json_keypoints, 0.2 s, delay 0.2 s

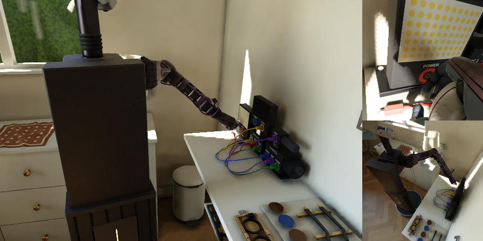R 246 -660 45, 21 -43 -88, -80 -60 10, 10, tips 14 23 91, 14 55 92, 5 37 62, -8 33 55, -18 33 50. Base. Camera -772 22 592, 86 -33 -39, -36 -93 1
{"arm": {"points": [220.5, -609.1, 150.7, 257.9, -651.5, 43.8, 233.9, -669.4, 46.8], "thumb": [14.3, 23.3, 90.6], "index": [14.4, 55.3, 92.0], "middle": [4.8, 36.7, 62.3], "ring": [-7.9, 33.3, 55.4], "little": [-17.5, 33.1, 49.9]}, "base": [0.0, 0.0, 0.000]}

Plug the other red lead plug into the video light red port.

{"arm": {"points": [205.7, -617.8, 113.2, 257.3, -664.2, 14.1, 235.2, -684.7, 16.9], "thumb": [14.3, 23.1, 90.7], "index": [14.2, 55.3, 91.9], "middle": [4.7, 36.7, 62.4], "ring": [-8.0, 33.3, 55.5], "little": [-17.3, 33.1, 50.0]}}
